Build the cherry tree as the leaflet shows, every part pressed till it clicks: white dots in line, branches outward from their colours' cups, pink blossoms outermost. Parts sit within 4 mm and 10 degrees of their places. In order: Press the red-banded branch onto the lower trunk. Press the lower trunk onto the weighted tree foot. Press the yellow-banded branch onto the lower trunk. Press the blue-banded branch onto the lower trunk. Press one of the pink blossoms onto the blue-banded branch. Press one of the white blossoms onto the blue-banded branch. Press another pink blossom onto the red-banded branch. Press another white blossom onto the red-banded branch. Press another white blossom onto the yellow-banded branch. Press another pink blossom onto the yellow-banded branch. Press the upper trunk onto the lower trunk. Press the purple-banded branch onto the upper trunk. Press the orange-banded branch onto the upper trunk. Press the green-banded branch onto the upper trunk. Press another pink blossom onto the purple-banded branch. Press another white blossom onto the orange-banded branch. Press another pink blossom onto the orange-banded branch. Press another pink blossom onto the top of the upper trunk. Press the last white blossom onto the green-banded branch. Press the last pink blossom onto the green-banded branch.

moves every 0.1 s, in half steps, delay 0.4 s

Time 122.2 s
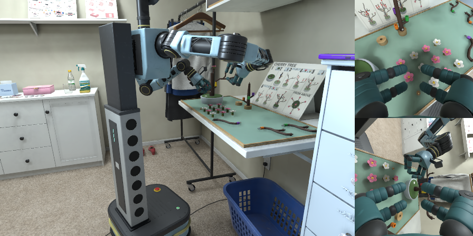C516 R568532551438542566493413549024t519480609i519520609m481521609r481479609e551497458 L546560572566571476464502407020t519518609i519482609m481481609r481518609e448553619

hold
hold
hold
hold
L498512500
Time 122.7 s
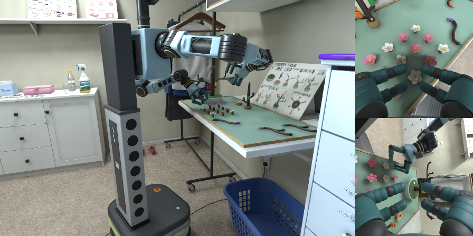C516 R568532551438542566493413549024t519480609i519520609m481521609r481479609e551497458 L541571561562571465451500413020t519518609i519482609m481481609r481518609e444555618

L500526500
L498536500
L500538500
L504534496
L510526492
L519516487
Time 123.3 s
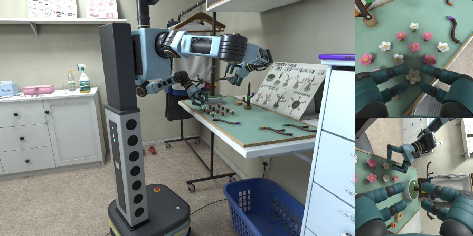C516 R568532551438542566493413549024t519480609i519520609m481521609r481479609e551497458 L541574561561571465450500413020t519518609i519482609m481481609r481518609e443555618

L523506485
L517500489500502498500
Lm500500501r500501501
hold
L498500502500500500500
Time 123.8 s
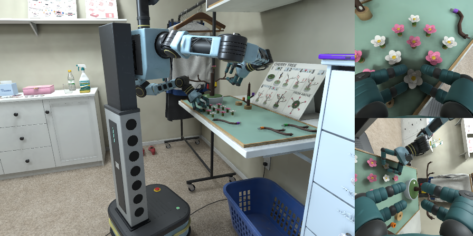C516 R568532551438542566493413549024t519480609i519520609m481521609r481479609e551497458 L543580559561571465450500413020t519518609i519482609m481481609r481518609e445555616

hold
L498500500t500495500i500505500m500505500r500496501
Lr500495500
Lt500495500i500505500m500505500
Lt500495500i500505500m500505500r500495500
Lt500495500i500505500m500505500r500495500
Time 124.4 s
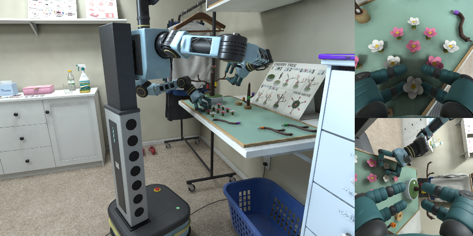C516 R568532551438542566493413549024t519480609i519520609m481521609r481479609e551497458 L545580558561571465450500414017t519516610i519483609m481483609r481517609e446555615

Lt500495500i500505500m500499500r500495500
Lt500495500i500505500m500499500r500501500
Lt500495500i500505500r500501500
Lt500499499i500501499m500501499r500499499
Lt500499498i500502498m500504498r500496498
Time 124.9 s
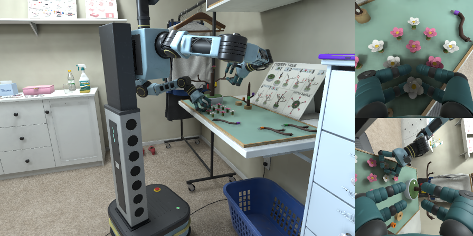C516 R568532551438542566493413549024t519480609i519520609m481521609r481479609e551497458 L545580558561571465450500414003t519509609i519490609m481487610r481513610e446555615

Lt500500498i500501498
Li500502498m500504498r500495498
L498496502t500499499r500496498
L498474502i500501500m500502499r500497499
L500448506e516494509
L503420524500496500500i500501500e523488517
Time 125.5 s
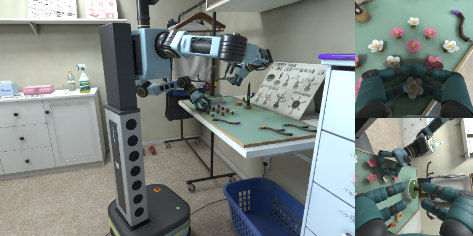C516 R568532551438542566493413549024t519480609i519520609m481521609r481479609e551497458 L545580558561571465450500414000t519507608i519493608m481487609r481512609e446555615

L508406546500494500500
L513402567500490500500
L517404579500488500500
L516408585502488500500
L518410589502488500500
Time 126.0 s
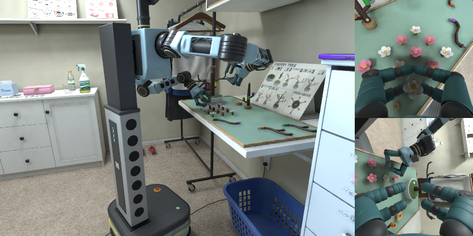C516 R568532551438542566493413549024t519480609i519520609m481521609r481479609e551497458 L546569562562571466451500413000t519506608i519493608m481487609r481512609e449554618

L518412591502488498500
L520414593502486498500
L520416595502486500500
L520418597502486500500e536462538
L522422599500486500500e534460540
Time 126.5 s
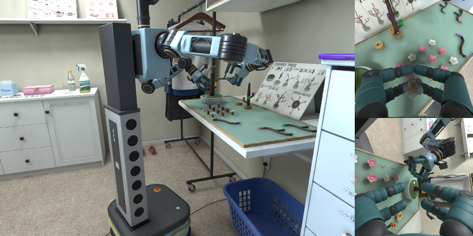C516 R568532551438542566493413549024t519480609i519520609m481521609r481479609e551497458 L550549580564571472459501409000t519506608i519493608m481487609r481512609e455549624

L524426599500486498500
L528432601500486498500
L530436603500486498500
L533442608500486500500
L535448610500484500500
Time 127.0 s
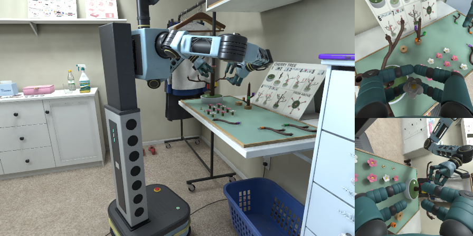C516 R568532551438542566493413549024t519480609i519520609m481521609r481479609e551497458 L556530603567571479469501405000t519506608i519493608m481487609r481512609e462541632

L537458612500484498500
L539466612500486498500
L539480608500486498500
L536494600500488498500
L527514573
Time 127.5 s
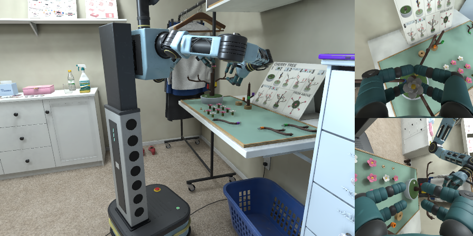C516 R568532551438542566493413549024t519480609i519520609m481521609r481479609e551497458 L563520625569571485478501402000t519506608i519493608m481487609r481512609e468532639

L514526545502494498500
L505524520
hold
hold
hold
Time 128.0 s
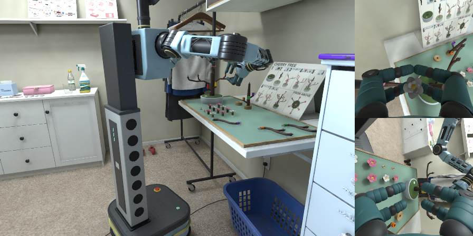C516 R568532551438542566493413549024t519480609i519520609m481521609r481479609e551497458 L570520644570571490485500401000t519506608i519493608m481487609r481512609e471526642

hold
L496506502
L494512502498498500500
L494514502
L496514500
L498512500
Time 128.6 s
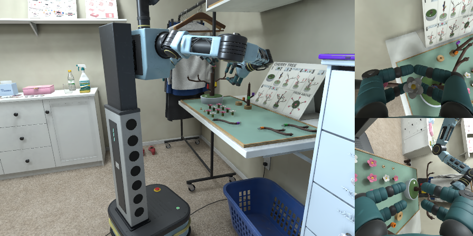C516 R568532551438542566493413549024t519480609i519520609m481521609r481479609e551497458 L571522645570571491486501401000t519506608i519493608m481487609r481512609e470527642

L498510500
L498506500
hold
hold
hold
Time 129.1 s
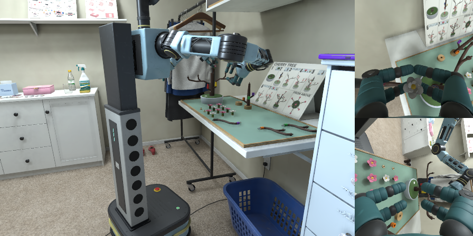C516 R568532551438542566493413549024t519480609i519520609m481521609r481479609e551497458 L570524645570571491487500401000t519506608i519493608m481487609r481512609e469529641

L496500500t500499500
L494502502t500502500i500498500m500501499r500499499
L482504503t500506501i500494501m500499500r500502500
L470502505t500509501i500492501m500498500r500504500
L462502506m500498500
L462502506m500498500
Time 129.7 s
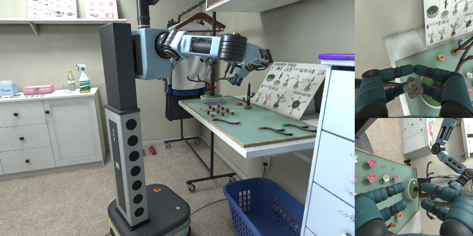C516 R568532551438542566493413549024t519480609i519520609m481521609r481479609e551497458 L570525645570571491487500401000t519507608i519493608m481487609r481512609e468529641

L472506507i500498500
L486512503
L494518502
L496524500
Lt500501500
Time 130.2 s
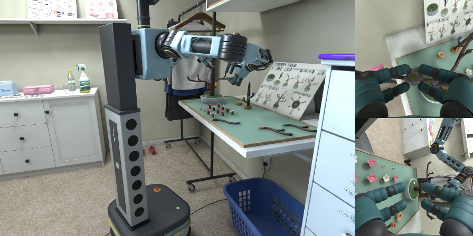C516 R568532551438542566493413549024t519480609i519520609m481521609r481479609e551497458 L565526646571570491487500401014t519515609i519485610m481485609r481515609e464532642

hold
L498506502i500500501
L500494502t500502502
L512490499
L526492497i500499502
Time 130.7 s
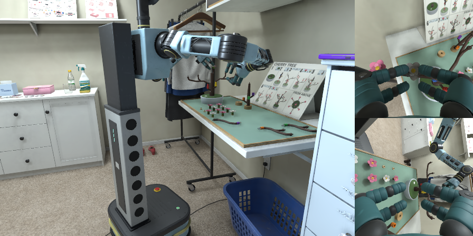C516 R568532550438542566493413549024t519480609i519520609m481521609r481479609e551497458 L564527646571570491487501401014t519515608i519484608m481484609r481516609e463533642

L532494493i500500501
L530494493
L518488497t500499500
L508484498
hold
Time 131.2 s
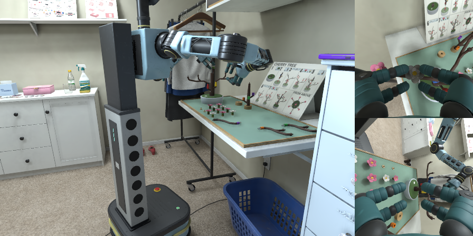C516 R568532551438542566493413549024t519480609i519520609m481521609r481479609e551497458 L568526646570571491487500401016t519517610i519484610m481484609r481516609e466530642

hold
L496494500
hold
Lr500499499
Lt500500499
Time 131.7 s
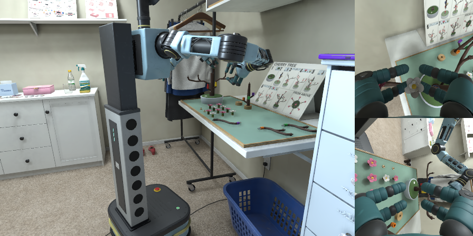C516 R568532551438542566493413549024t519480609i519520609m481521609r481479609e551497458 L570525645570571491487500401015t519516610i519484610m481484609r481516610e469529641

Lr500499498
Lt500503499i500497499m500498499r500501498
L496504500t500503500r500502498
L496512500m500497499
L490512502i500499500
L482510503m500499500
L472504505r500500501
L462496504m500501500e475508513
L460476500
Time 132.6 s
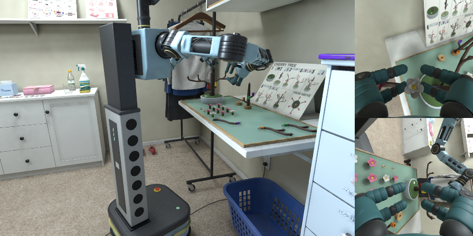C516 R568532551438542566493413549024t519480609i519520609m481521609r481479609e551497458 L570525645571570491487500401020t519518609i519482609m481481609r481518608e468529641

L462458490
L462456456
L461466420502500502500
L465492390504500502500
L471512379504500502500
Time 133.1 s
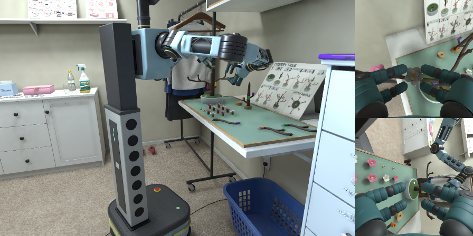C516 R568532551438542566493413549024t519480609i519520609m481521609r481479609e551497458 L564523645571570491487500401021t519518609i519481609m481481609r481519609e464531643

L481530377
L487542379502502502500
L491554383
L493562388
L495570394
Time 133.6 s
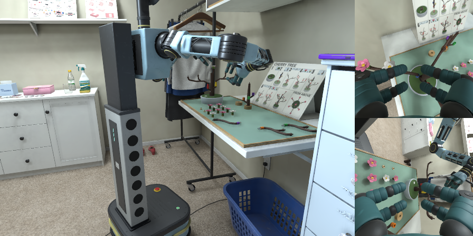C516 R568532550438542566493413549024t519480609i519520609m481521609r481479609e551497458 L557522624570571493488503401021t519518609i519481609m481482609r481519609e464535638

L492580402e486532461
L490588409e476534465
L486596419498500500500e465536468
L481604429496500498500
L477608437
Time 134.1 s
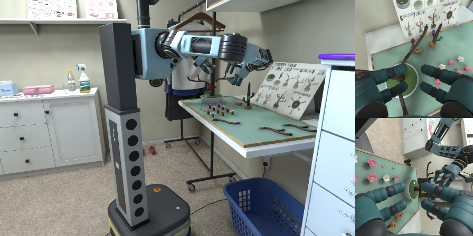C516 R568532551438542566493413549024t519480609i519520609m481521609r481479609e551497458 L557534602569572493487503401021t519518609i519481609m481482609r481519609e463543629

L474606445496502498500
L474598453496502498500
L478582463
L483562473e472512491
L489536485498500500500
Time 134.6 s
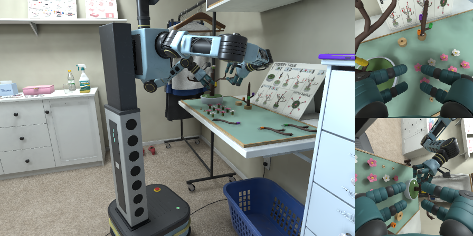C516 R568532551438542566493413549024t519480609i519520609m481521609r481479609e551497458 L554556585570571493488502401021t519518609i519481609m481482609r481519609e454551622

hold
hold
hold
hold
L500508502
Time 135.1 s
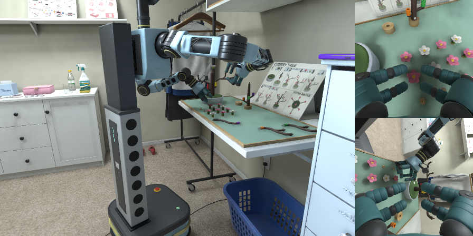C516 R568532551438542566493413549024t519480609i519520609m481521609r481479609e551497458 L551571579570571491487500401021t519518609i519481609m481482609r481519609e448554619

L502520502
L502528502
L502530502
L500532502
L500530500
L506524498
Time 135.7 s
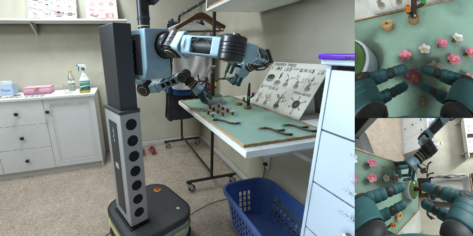C516 R568532551438542566493413549024t519480609i519520609m481521609r481479609e551497458 L551573579570571491487500401021t519518609i519481609m481482609r481519609e447554619

L516514497
L522506497
L524502497
L516498499
hold
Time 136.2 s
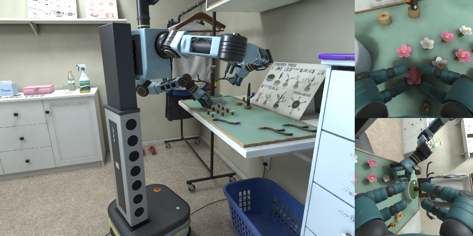C516 R568532551438542566493413549024t519480609i519520609m481521609r481479609e551497458 L553580579570571491487500401021t519518609i519481609m481482609r481519609e447554618

L500498500
hold
hold
Lt500495500i500505500m500505500r500495500
hold
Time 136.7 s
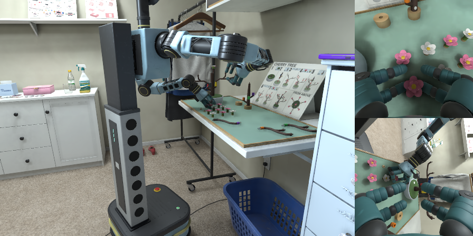C516 R568532551438542566493413549024t519480609i519520609m481521609r481479609e551497458 L556580578570571491487500401021t519518609i519481609m481482609r481518609e450554617

Lt500495500i500505500r500495500
Lt500495500i500505500m500505500r500495500
Lt500495500i500505500m500505500r500495500
Lt500495500i500505500r500495500
Lt500495500i500505500m500499500r500500499
Lt500495500i500505500r500501499
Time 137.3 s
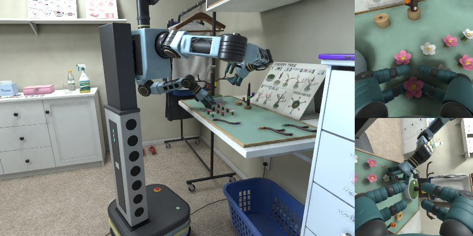C516 R568532551438542566493413549024t519480609i519520609m481521609r481479609e551497458 L556580578570571491487500401010t519513609i519487609m481487609r481513609e450554617

Lt500496500i500505500
Lt500500499i500501498m500504498r500496498
Lr500495498
Lt500499498i500502497m500505498r500494498
hold
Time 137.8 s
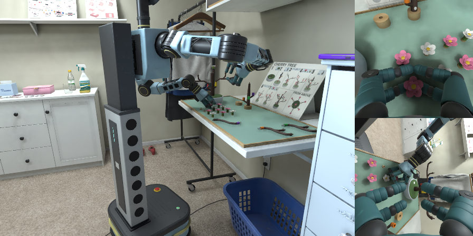C516 R568532551438542566493413549024t519480609i519520609m481521609r481479609e551497458 L556580578570571491487500401000t519506609i519493610m481487609r481513609e450554617

Lt500497498i500505497m500507496r500493496
L498486502t500499500i500502499m500505498r500496498
L498462502r500496498e512494509
L492432504500508500500i500501500e517488523
L482408509500520500500e518480539
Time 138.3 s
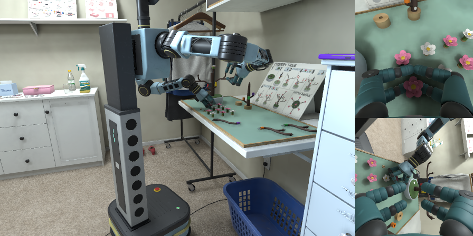C516 R568532551438542566493413549024t519480609i519520609m481521609r481479609e551497458 L556580578570571491487500401000t519506608i519494608m481488609r481511609e450554617

L471394515502532500500e516474553
L463394518502540502500e513470561
L459398520502544502500e513466561
L457404520502546502500e511464559
L455408522502546502500e512462557
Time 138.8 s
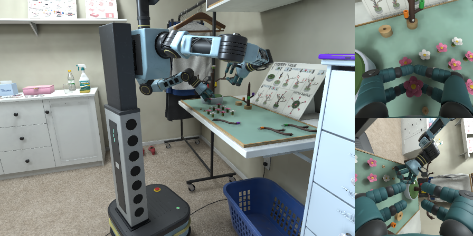C516 R568532551438542566493413549024t519480609i519520609m481521609r481479609e551497458 L554566579569571485478500402000t519506609i519493609m481488610r481511610e452551623

L453412524502546502500
L451418526502546500500
L451422530500546500500
L448430534500546500500
L446436542498546500500
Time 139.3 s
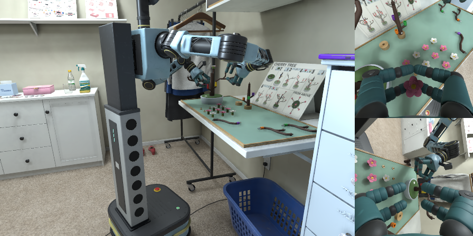C516 R568532551438542566493413549024t519480609i519520609m481521609r481479609e551497458 L544543584559572463445502416000t519506609i519493609m481488610r481511610e454544635

L442446548498546500500
L438456553498546502500
L437470557498544502500
L439484557496540502500
L450502550496534502500
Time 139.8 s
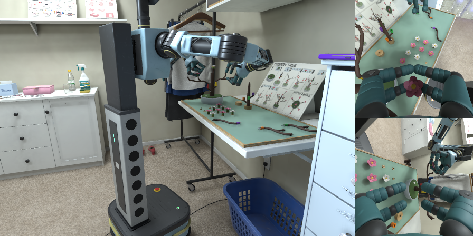C516 R568532551438542566493413549024t519480609i519520609m481521609r481479609e551497458 L534531591546572447423502436000t519506609i519493609m481488610r481511610e452537644

L464520534496524502500
L479524521498514500500
L488518509
hold
L496502500
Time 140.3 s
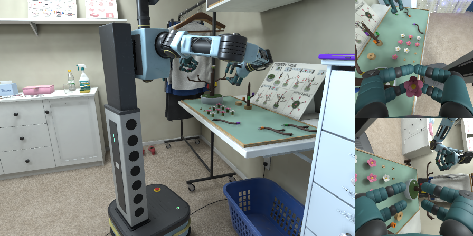C516 R568532551438542566493413549024t519480609i519520609m481521609r481479609e551497458 L522529602528570435408500460000t519506609i519493609m481488610r481511610e446534649

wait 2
L498504502500500502500
L496510502
L496514502502500502500
L496514502
L498512500
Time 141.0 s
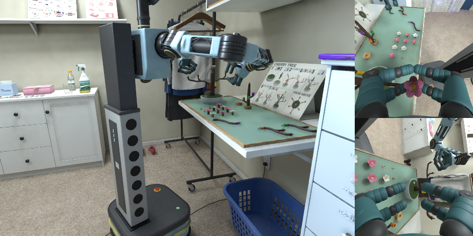C516 R568532551438542566493413549024t519480609i519520609m481521609r481479609e551497458 L521530602527570434408500462000t519506609i519493609m481488610r481511610e444535649

L498510500500500500500
hold
hold
hold
L498502502m500504498
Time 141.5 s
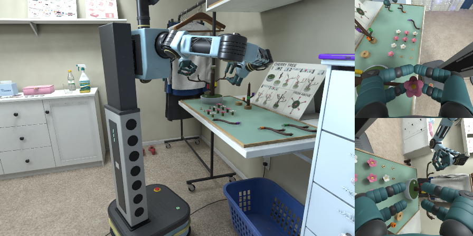C516 R568532551438542566493413549024t519480609i519520609m481521609r481479609e551497458 L521533603527571435408500462000t519506609i519493609m481488610r481511610e443536649

L496504504t500502499i500499499m500502498r500498498
L491504514t500506500i500495500m500499499r500502499
L487502523t500509500i500492500m500496499r500504499
L485502533i500492501r500504499
L485504533
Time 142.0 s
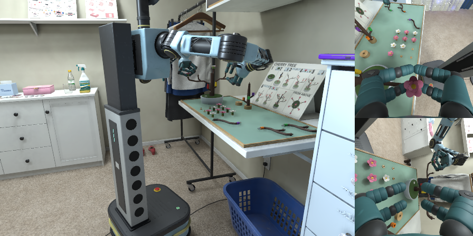C516 R568532551438542566493413549024t519480609i519520609m481521609r481479609e551497458 L521534603527571435408500462000t519507609i519493609m481488610r481511610e442536649

L487508523
L491512512
L496518504
L498522500
L498522502500500500500
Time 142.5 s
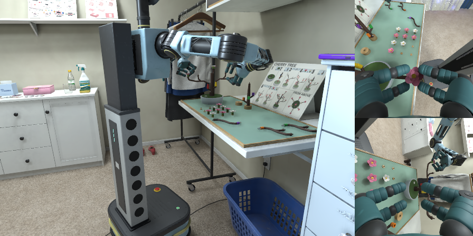C516 R568532551438542566493413549024t519480609i519520609m481521609r481479609e551497458 L519535608527571435408500462014t519515609i519485609m481484609r481516609e438535650

L498516502t500500501
L502500504t500500502
L504488500
L507486488i500498503
L507490472t500501502
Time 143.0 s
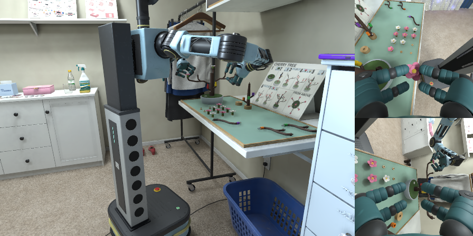C516 R568532550438542566493413549024t519480609i519520609m481521609r481479609e552497459 L518537608527570434407501462014t519516608i519485607m481484609r481516609e437536650

L508494464t500501500i500500501
L507494466t500500499i500501499
L505490478i500501499
L502486490
L500488498
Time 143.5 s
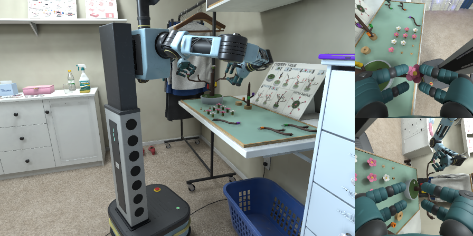C516 R568532551438542566493413549024t519480609i519520609m481521609r481479609e551497458 L520535606527571435408500462016t519516610i519483610m481484609r481516609e440536649

hold
hold
Lr500499499
hold
Lm500502499r500498499
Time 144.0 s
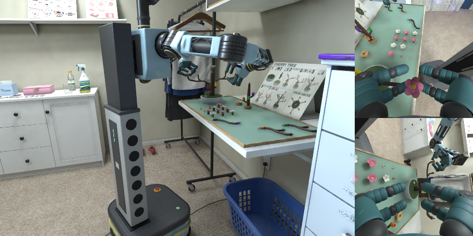C516 R568532551438542566493413549024t519480609i519520609m481521609r481479609e551497458 L521533603527571434408500462015t519516609i519484609m481483610r481517610e442536649

hold
L496498502t500503500i500497500m500499499r500501499
L496506502
L496512502m500499498
L496512506m500499498r500501498
L493508512m500499499r500501499
L489502524m500499500r500501500
L485496531m500500501
L485474529r500500501
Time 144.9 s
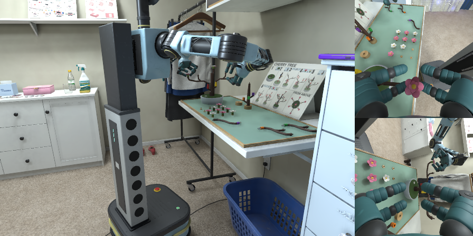C516 R568532551438542566493413549024t519480609i519520609m481521609r481479609e551497458 L521535603527571434408500462021t519519609i519481609m481482609r481518609e441536649

L489450518502496500500
L507434480502488498500
L523436439504478496500
L538464408504470496500e559504479
L545500394502466496500
